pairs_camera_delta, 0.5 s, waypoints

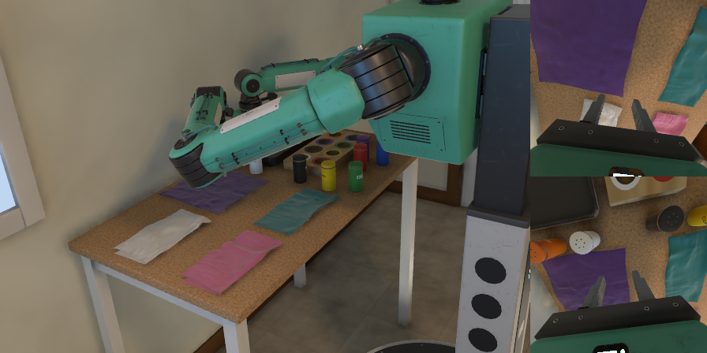R -32 -85 1717, 8 90 42, 81 19 -56, 50. L -133 -19 1594, 7 90 42, 81 20 -55, 51. Base. Camera 779, -8 -90 -43

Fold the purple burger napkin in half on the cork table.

R: position x=-72 y=+50 z=+87 rotation rx=+0.4 ry=+0.4 rz=+0.3 | L: position x=-75 y=+50 z=+88 rotation rx=+0.0 ry=+0.4 rz=+0.3 | base forward=+0 left=+0 turn_left=+0.0
